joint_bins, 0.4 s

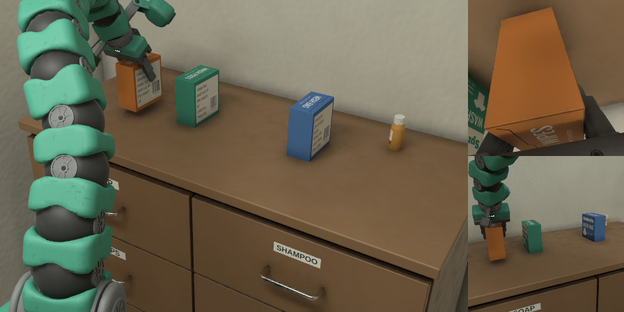R joints -21 11 -12 15 2 19 40, 635 359 1241, 52 1 -86, 0 100 1, 55. Torso joints 432. Camera -412 -566 1776, 74 46 -49, 53 -85 1

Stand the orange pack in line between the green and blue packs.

106 110 127 150 143 117 124 119 128
